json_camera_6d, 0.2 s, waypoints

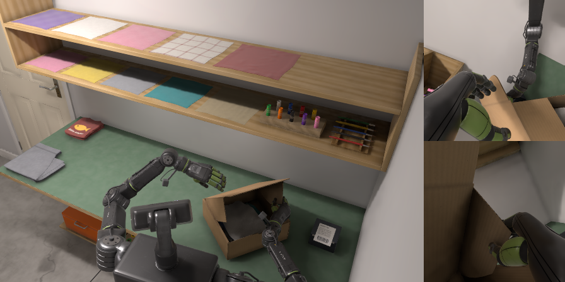R 293 276 1675, -17 -36 92, 88 -47 -2, 0, tips 17 51 120, 21 68 125, 4 58 125, -12 57 121, -27 62 109. L 7 191 1495, 55 56 61, -73 -3 68, 72, tips 15 -3 124, 21 -91 126, 4 -91 125, -13 -91 122, -28 -92 108. Base. Camera 1384, 0 -82 -58
{"right": {"position": [0.293, 0.276, 1.675], "rotation": [-0.442, -0.805, -0.396, 0.880, -0.474, -0.019], "gripper": 0.000, "thumb": [0.017, 0.051, 0.120], "index": [0.021, 0.068, 0.125], "middle": [0.004, 0.058, 0.125], "ring": [-0.012, 0.057, 0.121], "little": [-0.027, 0.062, 0.109]}, "left": {"position": [0.007, 0.191, 1.495], "rotation": [-0.399, 0.826, -0.397, -0.731, -0.026, 0.682], "gripper": 0.072, "thumb": [0.015, -0.003, 0.124], "index": [0.021, -0.091, 0.126], "middle": [0.004, -0.091, 0.125], "ring": [-0.013, -0.091, 0.122], "little": [-0.028, -0.092, 0.108]}, "base": [0.000, 0.000, 0.000]}

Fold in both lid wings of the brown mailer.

{"right": {"position": [0.293, 0.276, 1.675], "rotation": [-0.443, -0.805, -0.395, 0.879, -0.476, -0.018], "gripper": 0.000, "thumb": [0.014, 0.059, 0.116], "index": [0.021, 0.062, 0.124], "middle": [0.005, 0.052, 0.122], "ring": [-0.012, 0.058, 0.121], "little": [-0.027, 0.062, 0.109]}, "left": {"position": [0.018, 0.177, 1.502], "rotation": [-0.480, 0.814, -0.327, -0.680, -0.110, 0.725], "gripper": 0.081, "thumb": [0.015, 0.001, 0.124], "index": [0.021, -0.095, 0.126], "middle": [0.004, -0.095, 0.125], "ring": [-0.013, -0.095, 0.122], "little": [-0.028, -0.097, 0.106]}, "base": [0.000, 0.000, 0.000]}
